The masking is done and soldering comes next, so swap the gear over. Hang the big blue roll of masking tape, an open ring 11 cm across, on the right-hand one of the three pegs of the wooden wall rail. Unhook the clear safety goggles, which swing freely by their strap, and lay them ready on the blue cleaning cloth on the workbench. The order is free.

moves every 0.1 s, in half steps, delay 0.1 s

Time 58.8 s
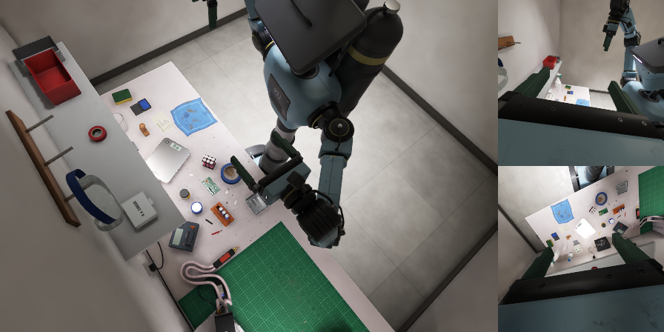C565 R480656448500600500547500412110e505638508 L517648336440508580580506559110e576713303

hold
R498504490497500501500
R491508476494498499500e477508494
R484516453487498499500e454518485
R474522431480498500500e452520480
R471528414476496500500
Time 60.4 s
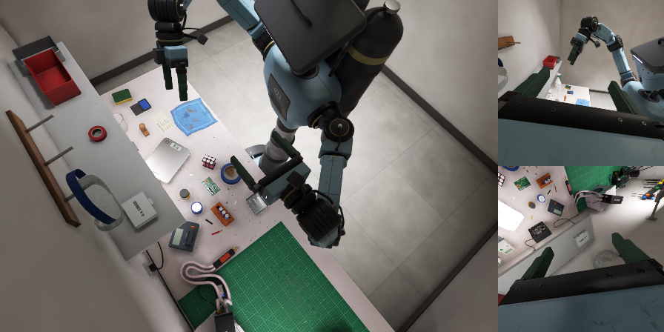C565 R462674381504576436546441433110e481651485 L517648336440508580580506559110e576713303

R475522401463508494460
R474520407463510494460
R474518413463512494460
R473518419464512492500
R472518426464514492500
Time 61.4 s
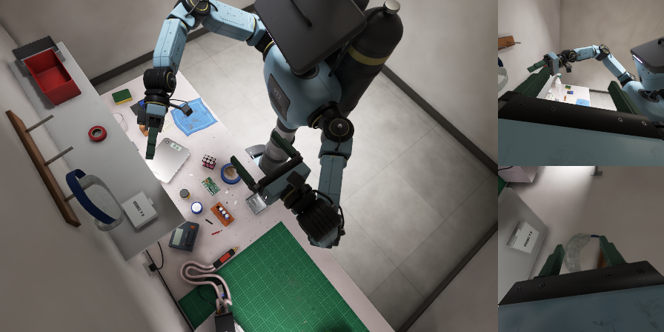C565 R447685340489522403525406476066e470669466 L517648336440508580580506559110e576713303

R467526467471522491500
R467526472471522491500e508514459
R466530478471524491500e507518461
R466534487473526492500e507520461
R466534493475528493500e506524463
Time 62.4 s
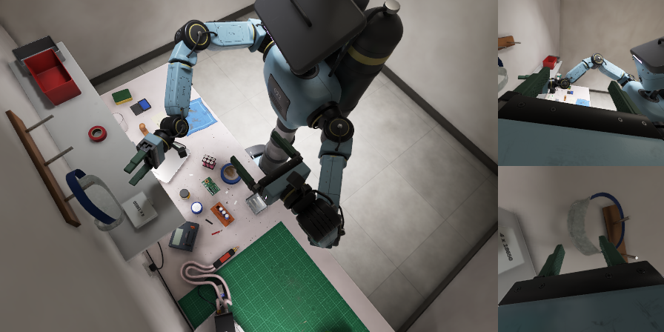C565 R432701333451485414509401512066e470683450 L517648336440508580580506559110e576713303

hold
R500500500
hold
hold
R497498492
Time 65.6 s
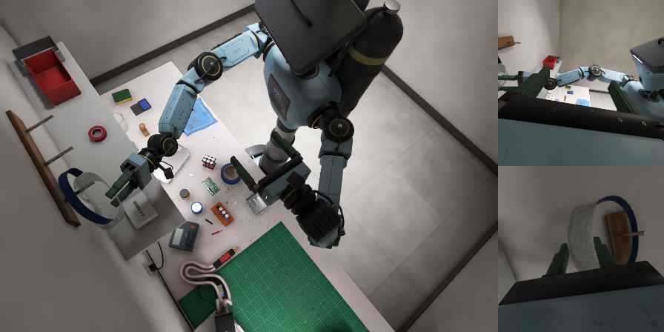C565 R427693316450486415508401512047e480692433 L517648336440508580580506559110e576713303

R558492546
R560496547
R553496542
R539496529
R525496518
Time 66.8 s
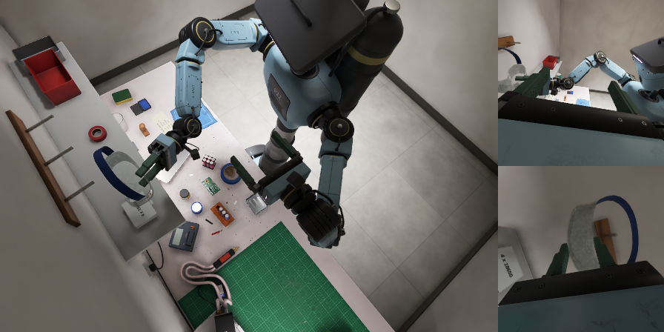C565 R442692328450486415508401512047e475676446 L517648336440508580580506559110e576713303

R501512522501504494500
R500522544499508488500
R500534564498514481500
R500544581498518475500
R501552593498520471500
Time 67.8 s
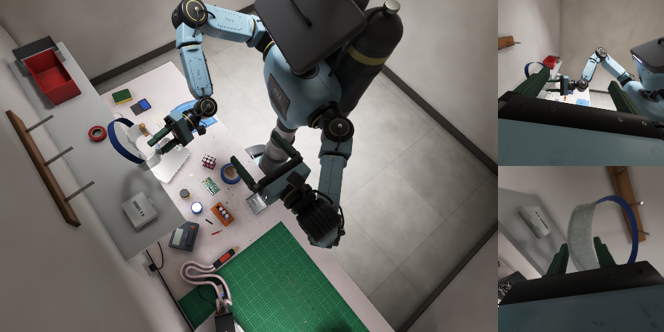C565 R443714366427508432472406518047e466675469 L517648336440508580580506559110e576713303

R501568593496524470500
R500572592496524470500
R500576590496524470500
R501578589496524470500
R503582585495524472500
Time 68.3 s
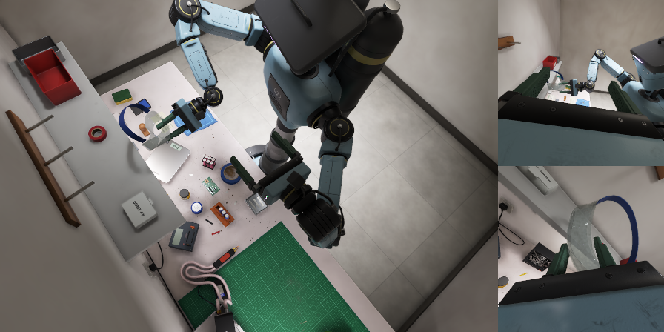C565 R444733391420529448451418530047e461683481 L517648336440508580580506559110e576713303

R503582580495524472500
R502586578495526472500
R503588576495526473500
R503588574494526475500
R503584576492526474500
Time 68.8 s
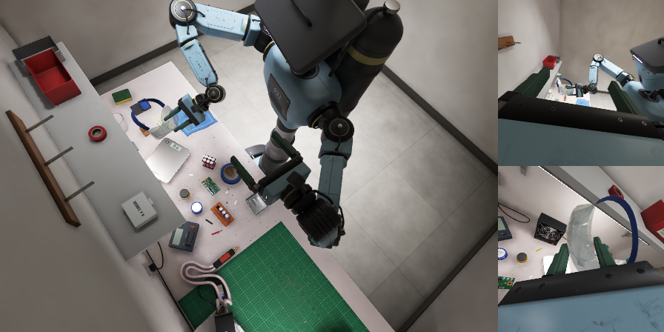C565 R445756413420548464440435547047e457697491 L517648336440508580580506559110e576713303

R506584578493526473500
R507584580495526473500
R506580578495526473500e508556563
R508578578494526475500e514554570
R509578581494526475500
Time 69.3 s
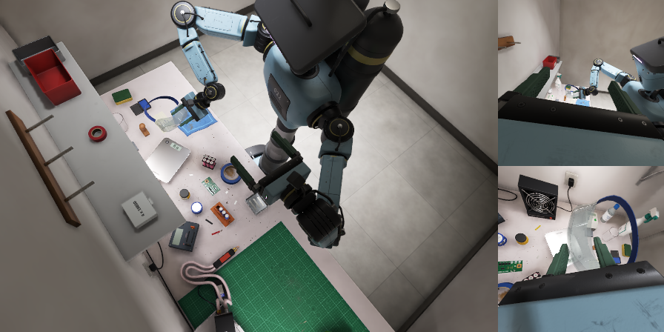C565 R447779435427566480440454566047e459711508 L517648336440508580580506559110e576713303

R509576581494526475500e525538571
R509574581494528475500e532544574
R511574582494528475500e534532570
R511576582494526475500e532518559
R509580577493526477500
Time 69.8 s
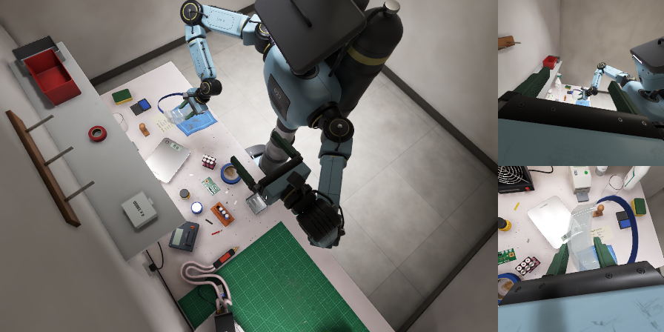C565 R450800457441581492451472582047e467720526 L517648336440508580580506559110e576713303

R510586570495524478500
R509588561496520480500e526532530
R509590552496518485500e518534517
R508586541497514488500
R503572528497508492500
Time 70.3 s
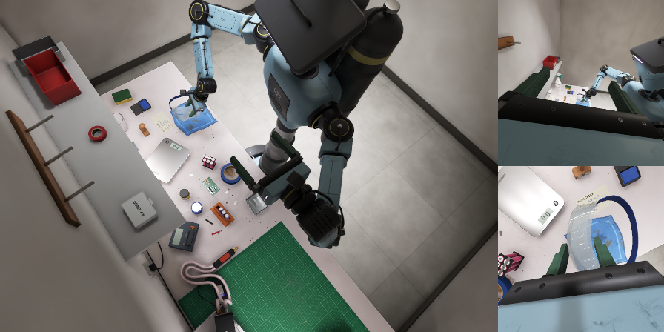C565 R452825475456590499464484592047e472728532 L517648336440508580580506559110e576713303

R501562516498506495500
R502558510500504496500
R501552507499502497500
R500540504
R501526503
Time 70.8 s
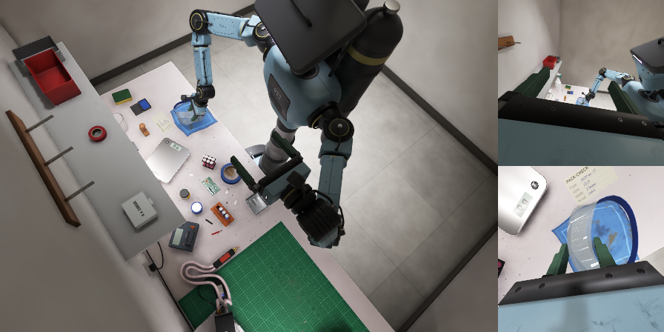C565 R453841479460592499467487594047e472735528 L517648336440508580580506559110e576713303

hold
hold
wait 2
R500500500
R500504500
R501508498
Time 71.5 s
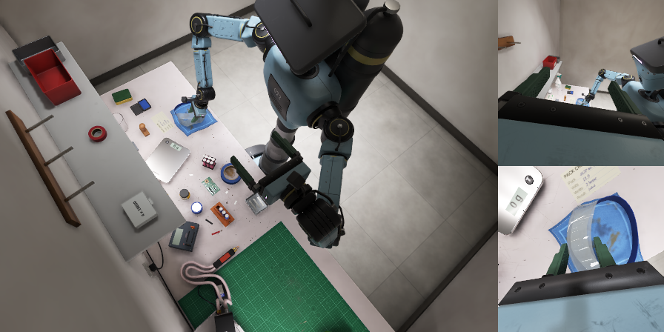C565 R453844479460592499467487594047e472736527 L517648336440508580580506559110e576713303

R501510498
R500510500
R499510502
R500508500
R500508500
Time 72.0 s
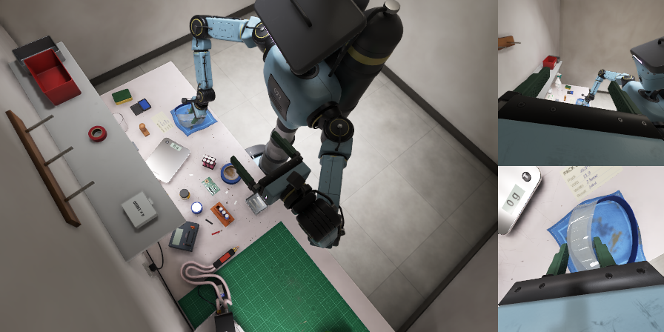C565 R453846479460592499467487594047e472738526 L517648336440508580580506559110e576713303

R500510500
R500510500
R500500500
hold
hold
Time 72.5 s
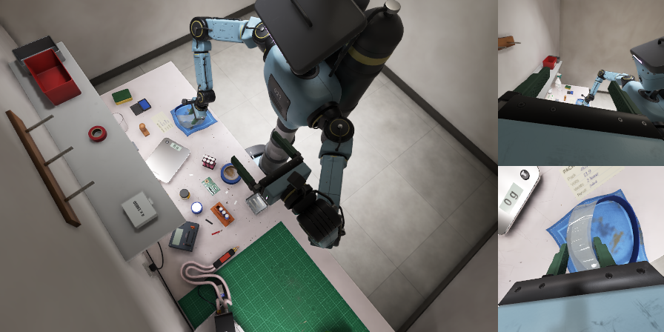C565 R453847479460592499467487594046e472738525 L517648336440508580580506559110e576713303

hold
hold
hold
R500500500500500500526
hold
hold
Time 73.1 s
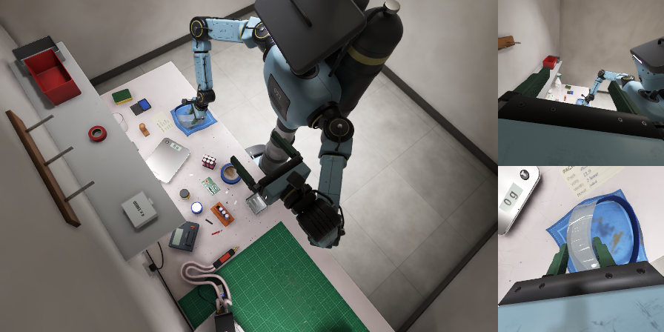C565 R453847479460592499467487594059e472738525 L517648336440508580580506559110e576713303

hold
hold
hold
R502484501
R504466500
R508448497
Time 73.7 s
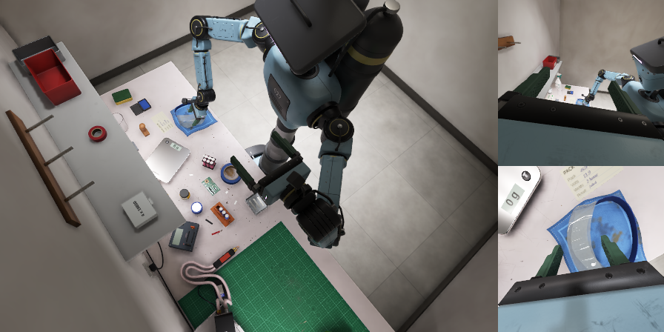C565 R453844479460592499467487594072e472736527 L517648336440508580580506559110e576713303

R513442491498496499500
R524452476495484502500
R535468457491474505500
R543476445487470505500
R545480439486466507500
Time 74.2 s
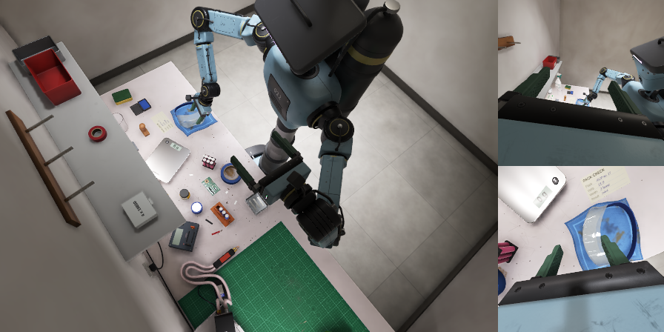C565 R461832470459590486453492588072e474732532 L517648336440508580580506559110e576713303

R548484438486466507500
R550486439487466505500
R549488441487464505500
R549490441487464505500e494512484
R550494444487464505500e492514479
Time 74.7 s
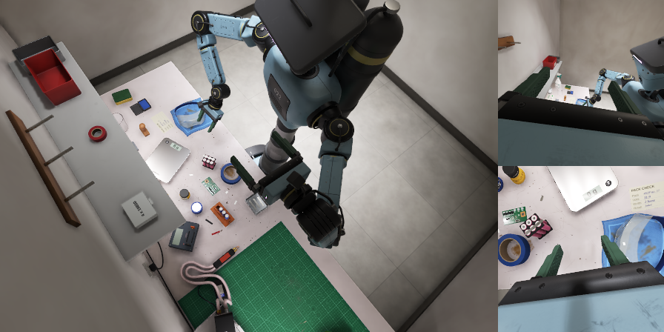C565 R474829453463585462426498568072e473736529 L517648336440508580580506559110e576713303

R551498442487464505484e493518477
R551504446488466503500e494520475
R552508449488464501500
R553516452490464502500
R551524455491464500500
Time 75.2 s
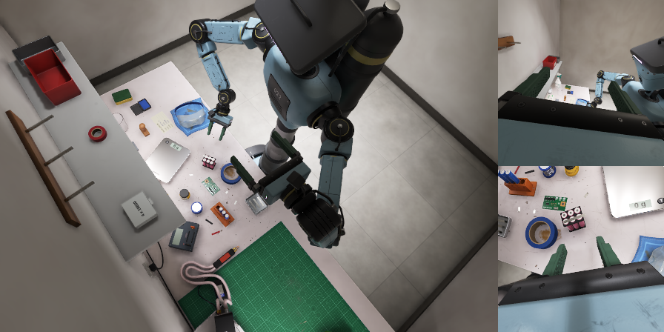C565 R488830439477578442408502539056e471741521 L517648336440508580580506559110e576713303

R551526460493462501500
R552524462493462501500
R552520464496464500500
R551516466496464500500
R551512466495462502500
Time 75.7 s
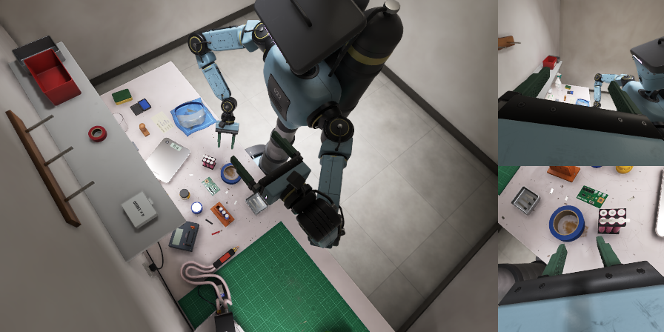C565 R502836428499575433400502505056e470747511 L517648336440508580580506559110e576713303

R552510469495462502500
R544506472496466500500
R537504477496472500500
R527504484497480501500
R518502490499486502500
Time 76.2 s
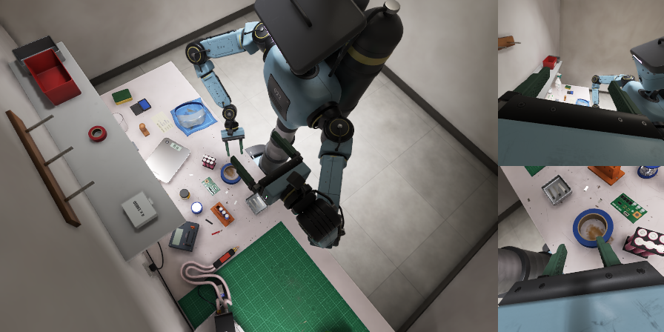C565 R514838421517572433403500476056e468749501 L517648336440508580580506559110e576713303

R509500495
hold
hold
R502508492
R507518481
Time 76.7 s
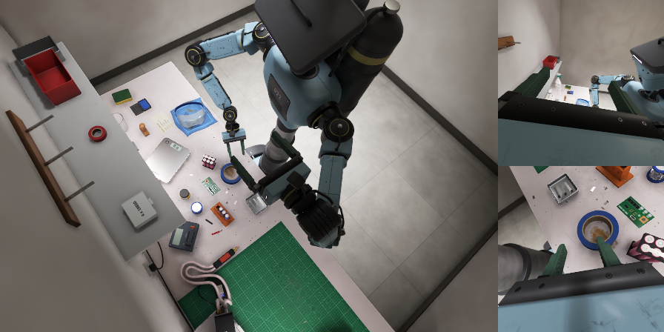C565 R515839420519572433404500473056e468750498 L517648336440508580580506559110e576713303

R512530468498500499500
R514538460
R514540460
R511540466
R509542471
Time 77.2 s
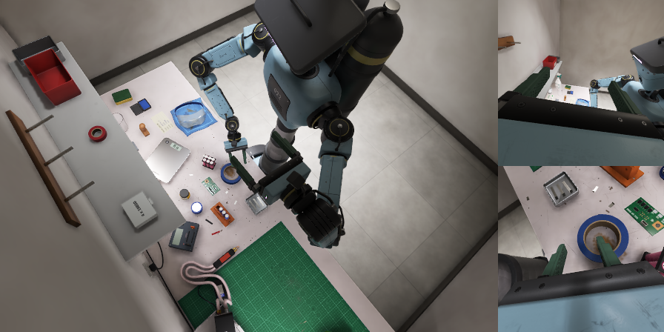C565 R518849410519571433404500473056e473759490 L517648336440508580580506559110e576713303

R507540475
R507534481
R504526486
R503520488
R502516490
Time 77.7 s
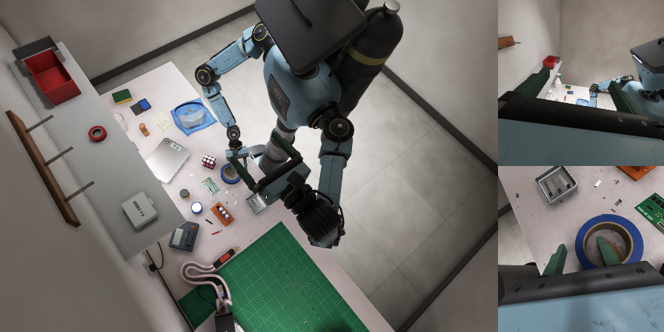C565 R520858405519572433404500473056e479766485 L517648336440508580580506559110e576713303

R501510494
hold
hold
R500498500500500500460
hold
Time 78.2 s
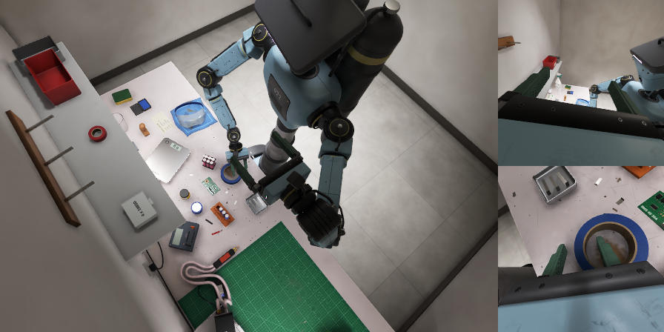C565 R520859404519572433404500473048e480766485 L517648336440508580580506559110e576713303

hold
hold
hold
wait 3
R500486500
R498466499
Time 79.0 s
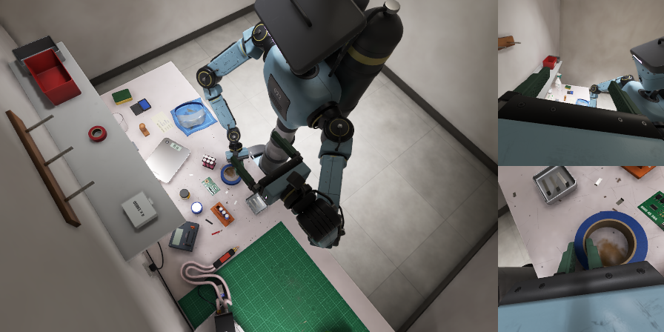C565 R520858404519572433404500473020e479766485 L517648336440508580580506559110e576713303

R495446496500502500500
R494432493
R491416487499504502500
R485404480498508504500
R479400473498510504500
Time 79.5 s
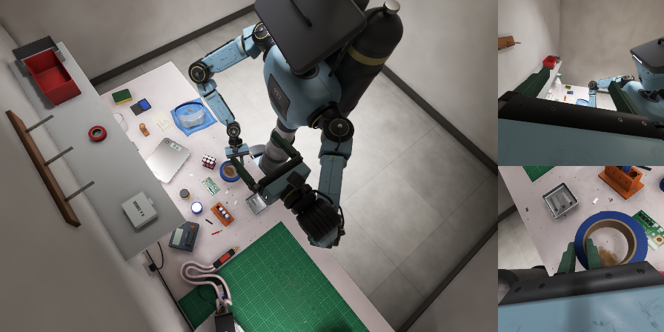C565 R518840402516571432403499476020e468752481 L517648336440508580580506559110e576713303

R476402467498512504500
R470404460498514505500
R467406456497516507500
R464410455495516506500
R460412453495518506500
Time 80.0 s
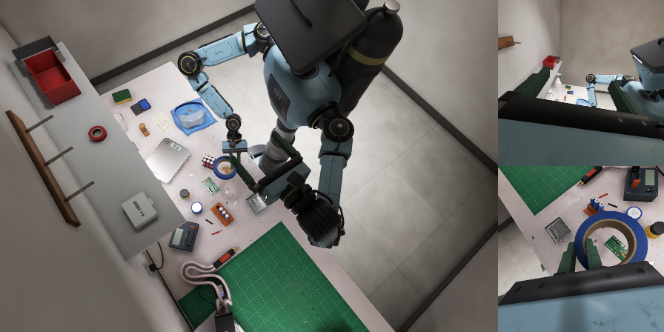C565 R510814392504570429401494489020e461734474 L517648336440508580580506559110e576713303

R455410453493520510500
R453410454491520511500
R448412459488520512500
R445410462486520516500
R442410463485520518500
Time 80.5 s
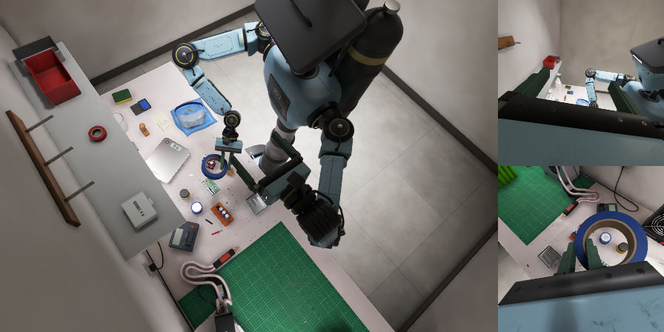C565 R497789380483563424402484509020e459720469 L517648336440508580580506559110e576713303

R440410464485522519500
R436410466482522520500
R435412470479522521500
R433412474478520523500
R433410474477518522500
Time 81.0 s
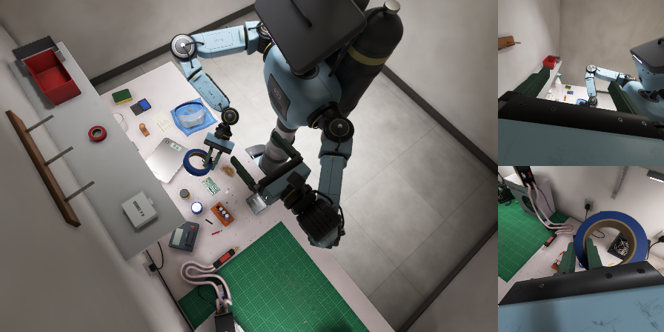C565 R480764371457545421410470532020e459712467 L517648336440508580580506559110e576713303

R432410475475516521500
R431410477475514521500
R431412477473510521500
R431410477472508522500
R430410479470506522500
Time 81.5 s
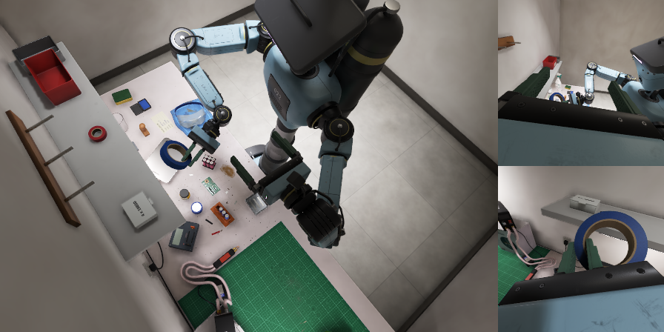C565 R461740364441515421422463551020e458707469 L517648336440508580580506559110e576713303

R430410479471504520500e499488506
R431412482471502520500e499490506
R433412483470502522500e500498500
R433412483468502521500e500502500
R433414483469500519500e502504492
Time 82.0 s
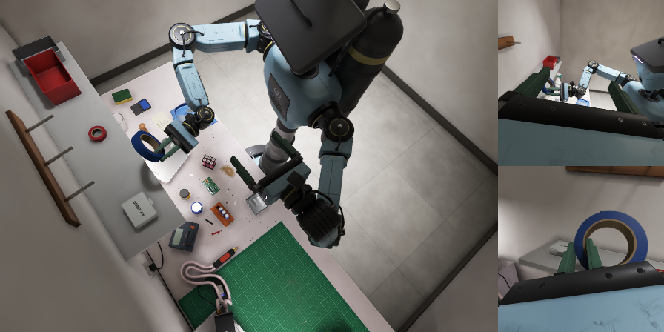C565 R442715359439481423431465563020e458705471 L517648336440508580580506559110e577713303

R440424486472498518500e502502490
R450432490477500516500e503504484
R464452492483500512500e503504484
R476470495489500506500
R490486498494500504500
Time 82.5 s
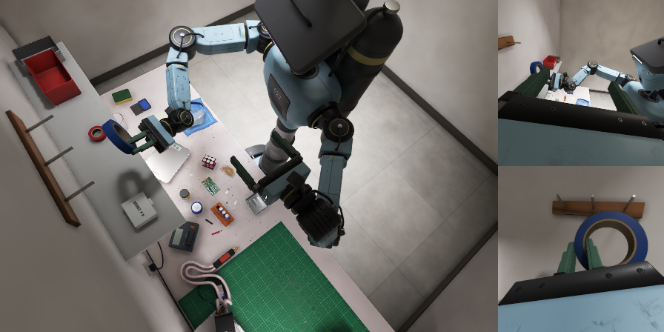C565 R428698356444457429435469570020e459706467 L517648336440508580580506559110e576713303

hold
R499500502
hold
R500500500
hold
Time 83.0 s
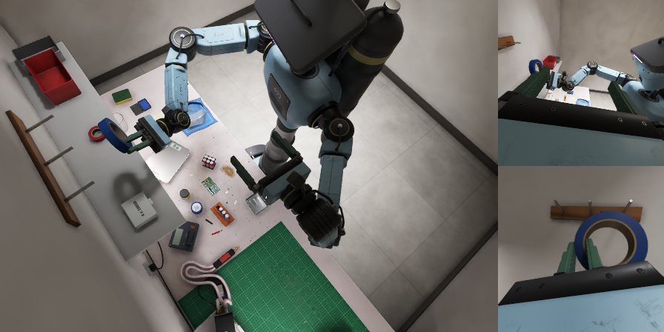C565 R427697355444455430436470570020e459706467 L517648336440508580580506559110e577713303

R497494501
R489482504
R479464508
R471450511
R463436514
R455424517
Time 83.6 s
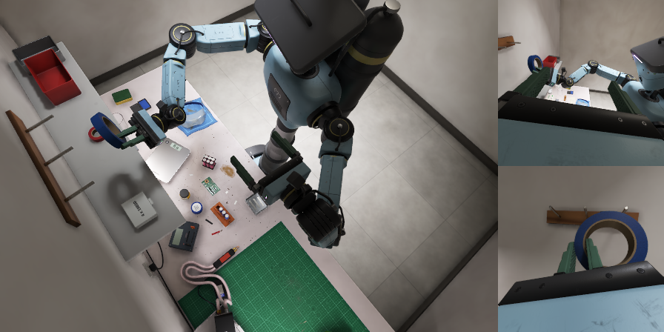C565 R422688357444455430436470570020e458701470 L517648336440508580580506559110e577713303

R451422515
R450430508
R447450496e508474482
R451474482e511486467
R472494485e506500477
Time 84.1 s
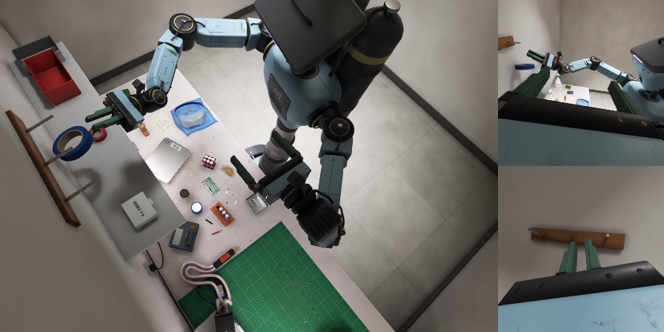C565 R408671359444455430436470570016e460694468 L517648337440508580580506559110e576713303

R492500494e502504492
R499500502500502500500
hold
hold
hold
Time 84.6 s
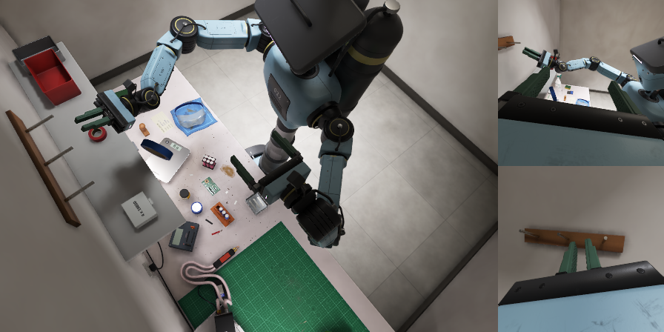C565 R406670357444455430436470571016e460695466 L517648336440508580580506559110e576713303

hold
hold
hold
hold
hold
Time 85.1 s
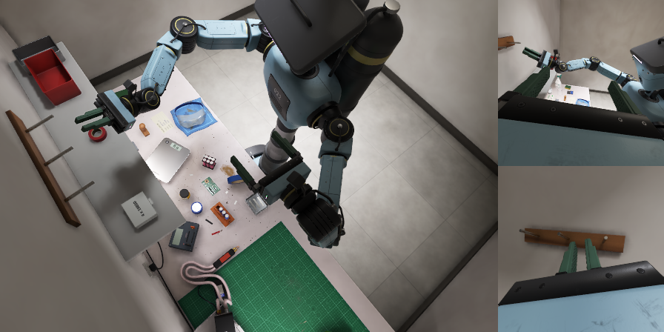C565 R406670357444455430436470571016e460695466 L517648336440508580580506559110e576713303

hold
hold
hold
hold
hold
